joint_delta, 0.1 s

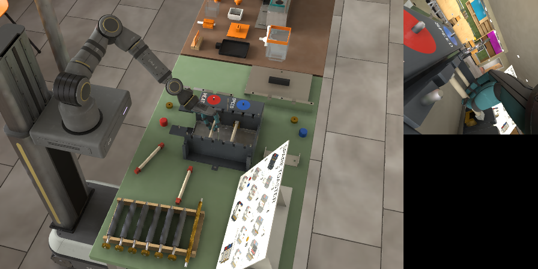R joints -87 72 -58 114 24 -4 43, 511 160 75, 29 -24 -93, 95 -6 32, 6, tips 12 29 104, 17 48 105, 3 48 105. Torso joints 588. Base. Camera 823 -992 1458, -19 61 -77, 96 26 -3

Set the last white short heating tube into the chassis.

R505504509497502498502494t502517494i499488495m500494497
